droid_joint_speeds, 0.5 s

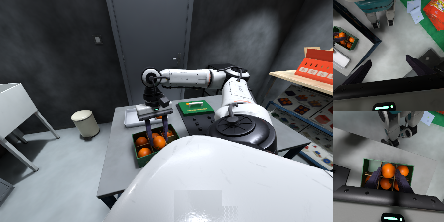R joints 64 91 -57 127 -74 97 -100, 278 -355 96, -15 14 -98, 67 74 0, 53. L joints 152 -6 -139 45 -15 110 -146, 438 47 440, 0 0 -100, 0 100 0, 128. Torso joints 350. Base. Head -64 35. Camera 108 -79 476, 35 -73 -58, -90 -43 0

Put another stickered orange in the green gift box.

[-0.08, 0.01, -0.07, 0.02, -0.11, -0.12, -0.01, 0.50, 0.00, 0.00, 0.00, 0.00, 0.00, 0.00, 0.00, 0.00, 0.000, 0.000, 0.000, 0.000, 0.00, 0.00]
